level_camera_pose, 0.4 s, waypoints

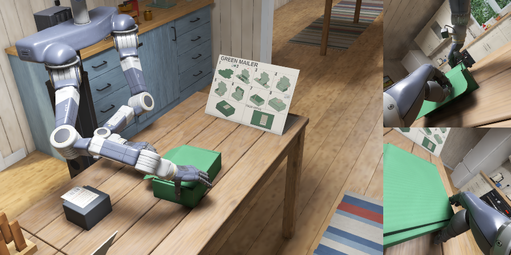R -51 897 1101, 16 98 9, 88 -18 44, 96, tips 15 -10 124, 22 103 125, 4 104 126, -13 105 122, -28 103 103. L -204 886 1225, 61 73 -30, -66 68 32, 0, tips 15 -45 122, 21 -53 124, 4 -52 123, -12 -56 122, -28 -58 109. Base. Camera 959, -3 50 86, 100 6 0
R487724525516598509588482544096t500500500i500500500m500500500r500500500l500500500 L449722556561573470434568532000t500500500i500500500m500500500r500500500l500500500 B500500500

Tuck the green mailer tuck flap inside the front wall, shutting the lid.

R487725526516598508588482545096i502495502 L439712562566567467439574530002t501507502i500498501m500496502
